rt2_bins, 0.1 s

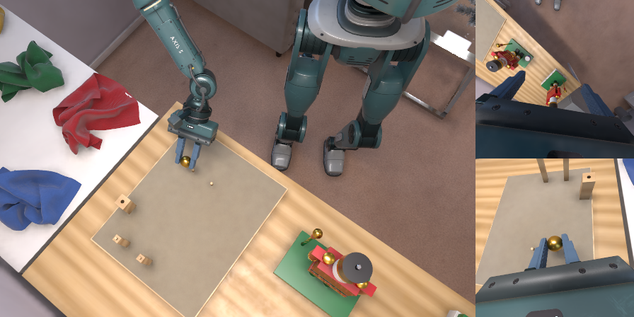R 380 -435 850, 67 -19 -72, -27 -96 0, 28. L 513 205 1315, 0 0 -100, 0 100 0, 110. Base. Camera 686 -264 1767, -34 -4 -94, -11 99 0

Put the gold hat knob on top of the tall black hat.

0 137 143 135 128 128 130 211 128 128 128 128 128 128 0 128 128 128
